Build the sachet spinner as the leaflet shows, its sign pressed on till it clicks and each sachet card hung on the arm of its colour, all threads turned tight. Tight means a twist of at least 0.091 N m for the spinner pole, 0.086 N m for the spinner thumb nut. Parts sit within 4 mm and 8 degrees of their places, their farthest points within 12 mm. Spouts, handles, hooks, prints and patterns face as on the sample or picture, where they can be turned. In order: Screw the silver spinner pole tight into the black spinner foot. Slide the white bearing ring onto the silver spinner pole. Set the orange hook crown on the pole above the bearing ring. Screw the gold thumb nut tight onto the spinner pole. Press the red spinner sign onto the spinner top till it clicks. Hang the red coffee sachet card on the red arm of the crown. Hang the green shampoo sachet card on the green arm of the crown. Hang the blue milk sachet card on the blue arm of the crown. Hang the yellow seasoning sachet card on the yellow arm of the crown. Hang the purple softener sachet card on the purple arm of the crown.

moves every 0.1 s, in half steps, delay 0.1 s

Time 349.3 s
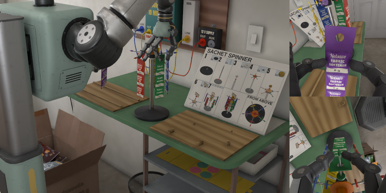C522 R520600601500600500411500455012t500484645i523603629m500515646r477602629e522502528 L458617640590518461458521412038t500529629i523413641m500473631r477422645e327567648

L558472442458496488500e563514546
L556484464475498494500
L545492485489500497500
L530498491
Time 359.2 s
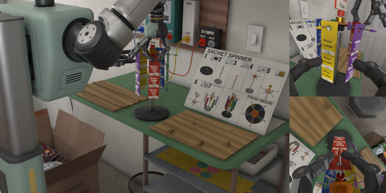C522 R513600599500600500401500485012t500484645i523603629m500515646r477602629e524504527 L481613637591500458458500409052t500536632i523397629m500466634r477399631e350571661

R517498501500478500500
R517498501500478500500e491494505
R515498502500478500500
R514498501500480500500
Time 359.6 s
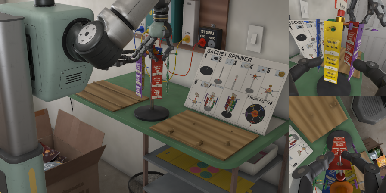C522 R516600600500600500405500468012t500484645i523603629m500515646r477602629e523503527 L481613637591500458458500409052t500536632i523397629m500466634r477399631e350571661

R514500501502484499500
R513500502502486499500 L501498497
R510498501500486500500
R508498502500488500500
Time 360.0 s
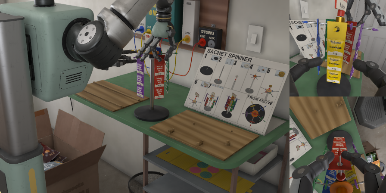C522 R519600601500600500410500457012t500484645i523603629m500515646r477602629e523503528 L481613637591500458458500409052t500536632i523397629m500466634r477399631e350571661

R507498500500490500500
R504498500500492500500
R503498498500494500500
R503500498
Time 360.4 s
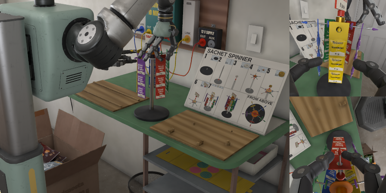C522 R520600602500600500413500452012t500484645i523603629m500515646r477602629e522503528 L481613637591500458458500409052t500536632i523397629m500466634r477399631e350571661

R502500496500498500500
hold
R501498497
hold
hold
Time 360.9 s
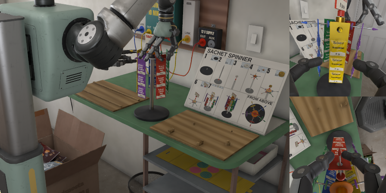C522 R521600602500600500413500451012t500484645i523603629m500515646r477602629e522503528 L481613637591500458458500409052t500536632i523397629m500466634r477399631e350571661

hold
L504498495
L511498491501500502500
L521498485
L528498481
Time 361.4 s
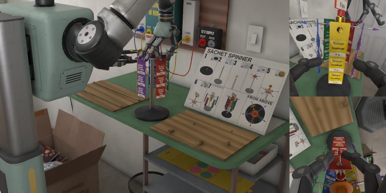C522 R521600602500600500413500451012t500484645i523603629m500515646r477602629e522503528 L484613636591500458458500409052t500536632i523397629m500466634r477399631e352572662

L531500481501498502500
L531500481e535500512
L528498481
L526498485
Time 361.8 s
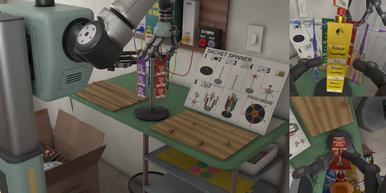C522 R521600602500600500413500451012t500484645i523603629m500515646r477602629e522503528 L490613632591501459459500409052t500536632i523398629m500466634r477399631e359572664

L521498488
L517498490
L513498490
L508500493
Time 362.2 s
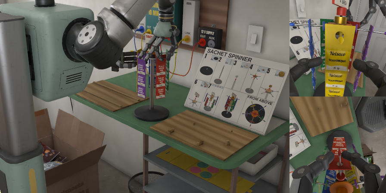C522 R521600602500600500413500451012t500484645i523603629m500515646r477602629e522503528 L495613631591501459459500409052t500536632i523398629m500466634r477399631e362573665

L504500495
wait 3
Lt500497497m500503497r500498498
Lt500495497m500505497
hold
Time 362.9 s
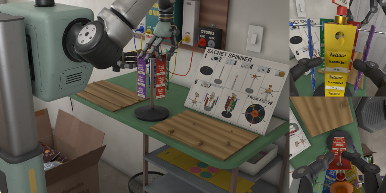C522 R521600602500600500413500451012t500484645i523603629m500515646r477602629e522503528 L495613630591501459459500409049t500534631i523398629m500467632r477399631e363573665

Lm500504499r500498498
Lm500504499
Lt500499500m500505500
Lt500497500m500505500
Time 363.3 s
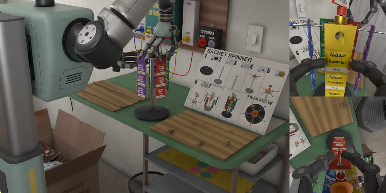C522 R521600602500600500413500451012t500484645i523603629m500515646r477602629e522503528 L495613630591501459459500409040t500531629i523398629m500473631r477400632e363573665

Lt500494500m500505500
Lt500498500m500501500
Lt500497499i500501501m500505498r500499499
Lt500496498i500504503m500509496r500502501
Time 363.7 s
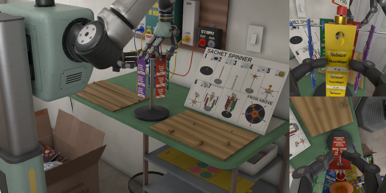C522 R521600602500600500413500451012t500484645i523603629m500515646r477602629e522503528 L495613630591501459459500409038t500530630i523398629m500473632r477400632e363573665

Lt500494497i500508506m500511495r500505504
Lr500506505
Li500506505r500505503
Li500507504r500503502
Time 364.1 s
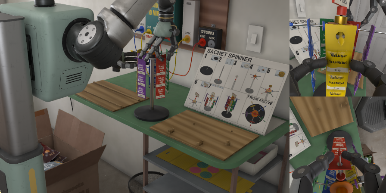C522 R521600602500600500413500451012t500484645i523603629m500515646r477602629e522503528 L495613630591501459459500409038t500530629i523405635m500474631r477408638e363573665

Li500507504r500502502
Li500507504r500506503
L498498497i500507504r500504502
L495496499i500506504r500501500
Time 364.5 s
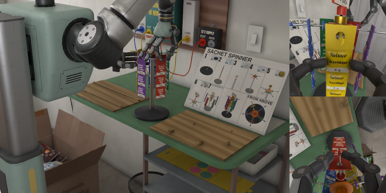C522 R521600602500600500413500451012t500484645i523603629m500515646r477602629e522503528 L495613630591501459459500409038t500530629i523414641m500474631r477416643e363573665

L493496500i500507504
L494498501i500506503
L496500500
hold
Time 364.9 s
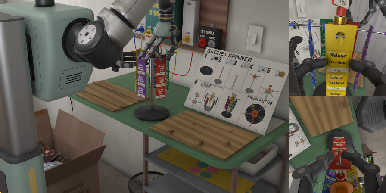C522 R521600602500600500413500451012t500484645i523603629m500515646r477602629e522503528 L494613631591501459459500409038t500530629i523421644m500474631r477417644e362573665

hold
hold
Lt500497499m500505498r500497498
Lt500501500m500501500r500499500
Lm500499500
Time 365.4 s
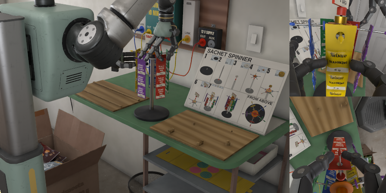C522 R521600602500600500413500451012t500484645i523603629m500515646r477602629e522503528 L494613631591501459459500409038t500530629i523421645m500474631r477417644e362573665

Lt500501500
Lt500501500m500498500
Lt500502500i500496498m500497500r500496498
Lt500505502i500487493m500494501r500489493
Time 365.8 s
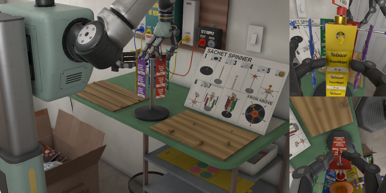C522 R521600602500600500413500451012t500484645i523603629m500515646r477602629e522503528 L494613631591501459459500409041t500531629i523421644m500472631r477415643e362573665

Lt500508507i500483490m500491506r500491494
Lt500511511i500484490m500489510r500488491
Lt500510513i500488491m500489513r500493494
Lt500509510i500492494m500491510
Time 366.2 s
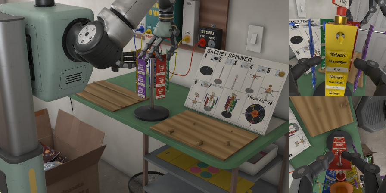C522 R521600602500600500413500451012t500484645i523603629m500515646r477602629e522503528 L494613631591501459459500409064t500542639i523402634m500460641r477404635e362573665

Lt500505505r500496497
Lt500502502
Li500499499r500495496
Lr500496497
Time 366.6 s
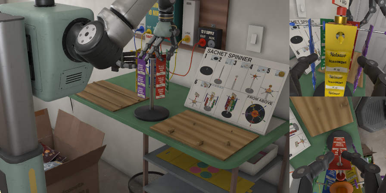C522 R521600602500600500413500451012t500484645i523603629m500515646r477602629e522503528 L494613631591501459459500409075t500547645i523398630m500454647r477402633e362573665

Lt500500499r500496496
Lr500496496
Lr500497497
hold
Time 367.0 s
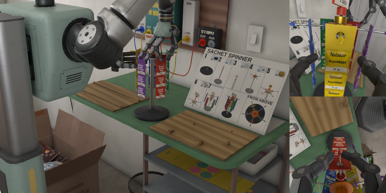C522 R521600602500600500413500451012t500484645i523603629m500515646r477602629e522503528 L494613631591501459459500409075t500547645i523398630m500454647r477398630e362573665

hold
L493498500
L484498505
L466498513
R498498497 L446498523
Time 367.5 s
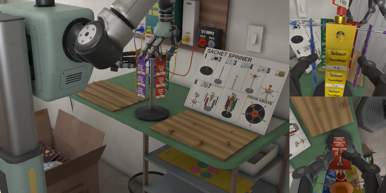C522 R521600602500600500413500451012t500484645i523603629m500515646r477602629e522503528 L491613632591501459459500409075t500547645i523398630m500454647r477398629e357573664

L432498531
L426498535e437484477
L427498534e443484476
L432496531e447488474
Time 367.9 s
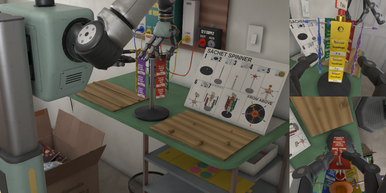C522 R520600602500600500413500451012t500484645i523603629m500515646r477602629e522503528 L476613640591501459459500409075t500547645i523398629m500454647r477398629e343569658

L443498525
L461498516
L479498508
L492498502
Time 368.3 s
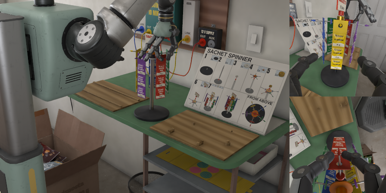C522 R520600602500600500413500451012t500484645i523603629m500515646r477602629e522503528 L465613645591501459459500409075t500547645i523398629m500454647r477398629e335568654

hold
hold
hold
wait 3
R500500496502502499500
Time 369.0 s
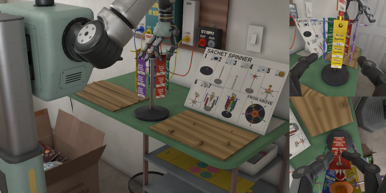C522 R521600602500600500413500451012t500484645i523603629m500515646r477602629e522503528 L464613646591501459459500409075t500547645i523398629m500454647r477398629e335568654

R497500495502504499500
R496498493500506500500
R494498494500508500500
R492498495500508500500
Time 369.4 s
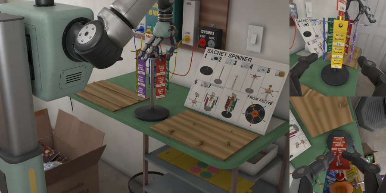C522 R520600601500600500411500455012t500484645i523603629m500515646r477602629e523503528 L465613646591501459459500409075t500547645i523398629m500454647r477398629e335568654

R491498493500510500500
R490500492500514500500
R488500491500516500500
R488498491501516502500
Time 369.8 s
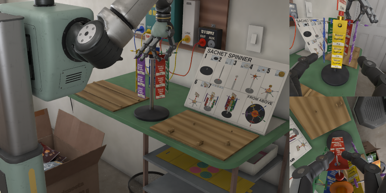C522 R517600601500600500407500464012t500484645i523603629m500515646r477602629e523503528 L465613646591501459459500409075t500547645i523398629m500454647r477398629e335568654

R485498490501518502500
R483500491500522500500
R481500492500522500500
R480498493500522500500
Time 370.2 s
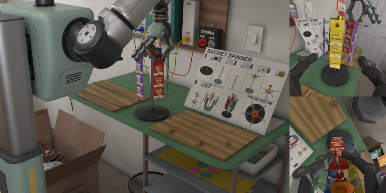C522 R514600599500600500402500479012t500484645i523603629m500515646r477602629e524504527 L465613645591501459459500409075t500547645i523398629m500454647r477398629e335568654

R480498493500524500500
R483500494500524500500e496500505
R481500495500522500500
R481498495500522500500
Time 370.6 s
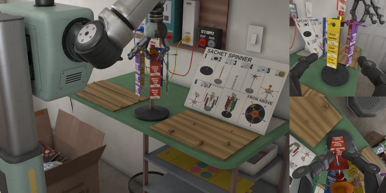C522 R510600599500600500400500496012t500484645i523603629m500515646r477602629e524504527 L465613646591501459459500409075t500547645i523398629m500454647r477398629e335568654

R480498498501524502500
R480498498501524502500
R480500498500522500500
R481500500500522500500
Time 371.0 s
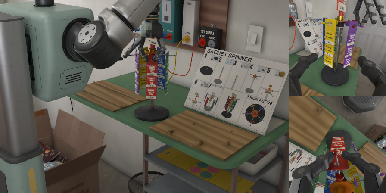C522 R505600599500600500401500514012t500484645i523603629m500515646r477602629e524505529 L465613646591501459459500409075t500547645i523398629m500454647r477398629e335568654

R479498501500524500500
R480498502500524500500
R482498501500522500500
R483500503502522499500
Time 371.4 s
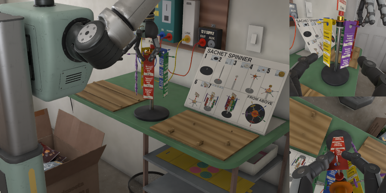C522 R501600600500600499405500532012t500484645i523603629m500515646r477602629e524506531 L465613646591501459459500409075t500547645i523398629m500454647r477398629e335568654

R481500504503524501500
R481500504501524502500e494500513
R483498506500522500500e490500515
R483498506500522500500e491504517
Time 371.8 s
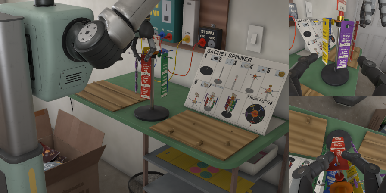C522 R497600602500600500412500548012t500484645i523603629m500515646r477602629e523506533 L465613645591501459459500409075t500547645i523398629m500454647r477398629e335568654

R484498505500522500500
R485498507500522500500
R488498507500520500500
R490498506501518502500
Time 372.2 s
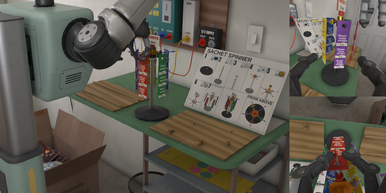C522 R494600604500600500421501562012t500484645i523603629m500515646r477602629e521507537 L465613646591501459459500409075t500547645i523398629m500454647r477398629e335569654

R489500504501516502500
R490500503500514500500
R493498504502512499500
R495498503502510499500
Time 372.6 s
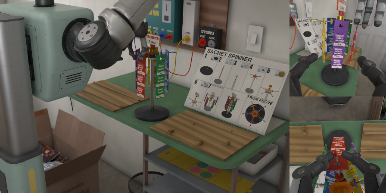C522 R492600606500600500429500570012t500484645i523603629m500515646r477602629e521508538 L465613646591501459459500409075t500547645i523398629m500454647r477398629e335569654

R496498500500508500500
R496498500
R497500499500502500500
R499500498500502500500
